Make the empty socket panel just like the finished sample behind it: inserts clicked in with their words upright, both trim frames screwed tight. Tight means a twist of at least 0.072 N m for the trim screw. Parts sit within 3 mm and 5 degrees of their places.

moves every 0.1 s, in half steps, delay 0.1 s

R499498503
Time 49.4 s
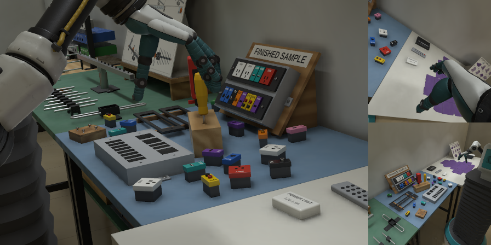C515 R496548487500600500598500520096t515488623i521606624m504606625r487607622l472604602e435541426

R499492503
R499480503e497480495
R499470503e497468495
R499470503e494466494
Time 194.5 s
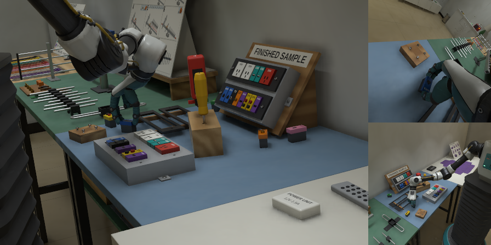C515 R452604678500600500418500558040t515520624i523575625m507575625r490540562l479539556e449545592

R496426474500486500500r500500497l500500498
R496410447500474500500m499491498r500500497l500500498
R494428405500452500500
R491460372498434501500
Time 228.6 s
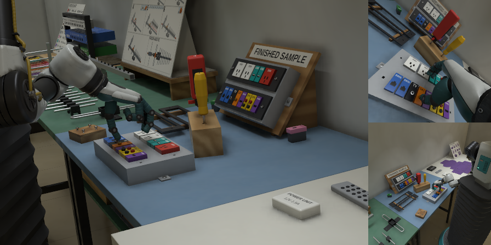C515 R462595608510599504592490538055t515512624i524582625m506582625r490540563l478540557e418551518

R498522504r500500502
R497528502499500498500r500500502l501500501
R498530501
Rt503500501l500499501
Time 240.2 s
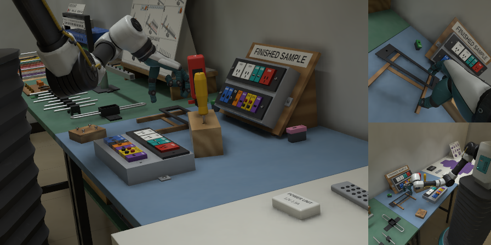C515 R485591685500600499592501539077t515501624i524593625m506593625r490540566l479539559e434551601

R537542569
R524560544
R511558519503502501500
R504538502
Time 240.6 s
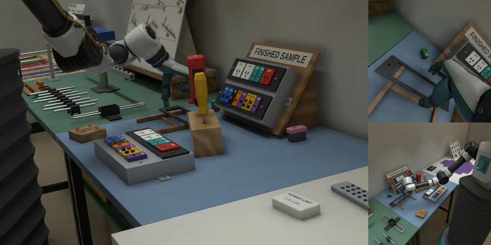C515 R491601697499600499592501538077t515501624i524593625m506593625r490540566l479539559e435542614

R500518496
hold
hold
hold
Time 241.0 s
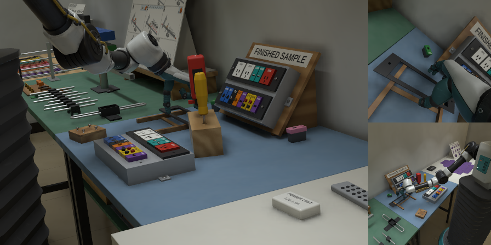C515 R491604696499600500593501538077t515501624i524593625m506593625r490540566l479539559e435542614

hold
R500498496
R500496493
hold
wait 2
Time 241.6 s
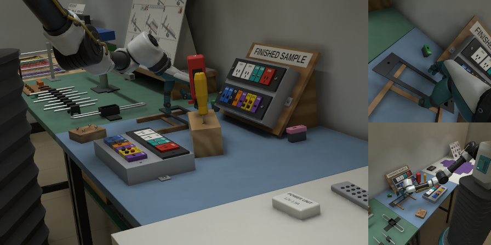C515 R492604696499600500593501538077t515501624i524593625m506593625r490540566l479539559e435542614

R497504499501500497500
R497512499
R497518499
R500516500
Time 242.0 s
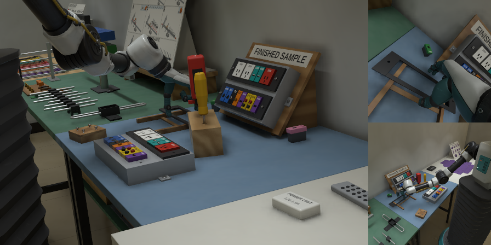C515 R492607696500600500593500538077t515501624i524593625m506593625r490540566l479539559e435542614

hold
hold
R497496499
hold
hold
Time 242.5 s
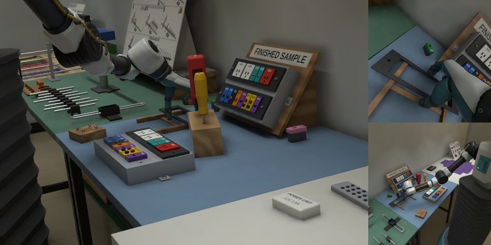C515 R492608696500600500593500538077t515501624i524593625m506593625r490540566l479539559e435541615

Rt500511500i500489500m500489500
Rt500505500i500497500m500497500r500500499
R498496497i500497500m500497500r500501500
Rt500501500i500499500m500498500
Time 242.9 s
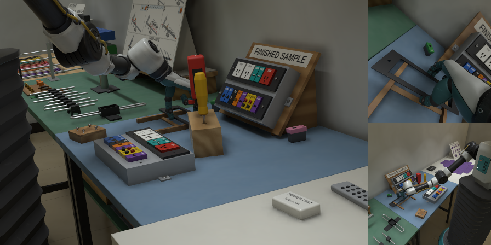C515 R492608696500600500593500538066t515507625i524588626m506588625r490540566l479539559e435541615

Rt501511500i500493500m500493499r500500498l500500499
Rt501520499i499490500m500489499r500500497l501500497
Rt501523497i499489499m500489498r500500497
Rr500500497l501501497
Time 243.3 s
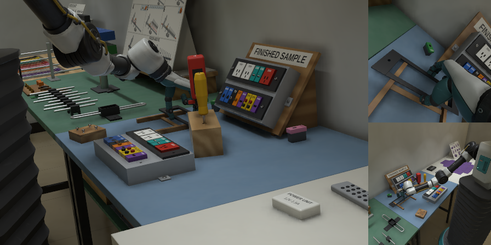C515 R492608696500600500593500538061t515509625i524585626m507585625r490540563l479539557e435541615

R499486498t501523497i499487499m499487498r500500497
R499468498r500500497l500500498
R494442494i499488499r500500497l500500498
R488416484
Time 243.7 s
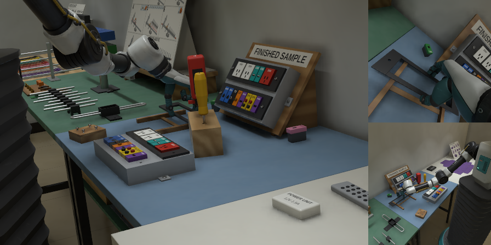C515 R492603696500600500593499538060t515509624i523585625m506585625r490540560l479540554e435543613

R477412465m500488498r500501497l500501498
R460432442
R445458421
R431478401498498501500r499501499l500501499
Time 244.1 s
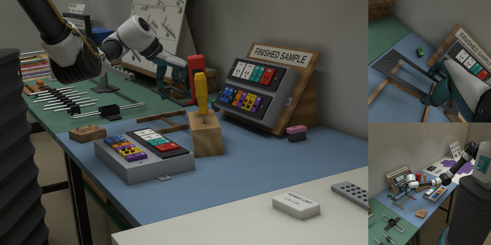C515 R485590686501600501593499538060t515509624i523584625m506584625r490541557l479541552e434552600

R421490389
R416498380
R419498378r500501499l500500499
R431498374
